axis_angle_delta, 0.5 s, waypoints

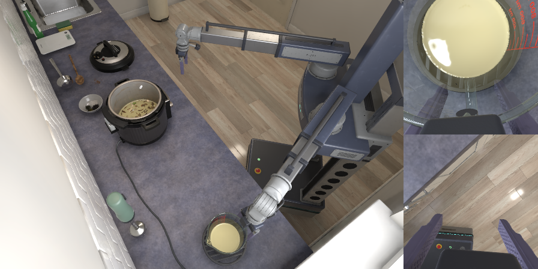R 793 -169 55, 0 0 -100, 0 -100 0, 80. L 348 684 60, 16 13 -98, 61 -79 0, 66. Camera 463 967 1118, 10 -54 -83, -98 -20 1

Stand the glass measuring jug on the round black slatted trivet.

right position: 0.0 0.0 0.0
left position: -6.2 -4.7 0.0; gripper: 8.0
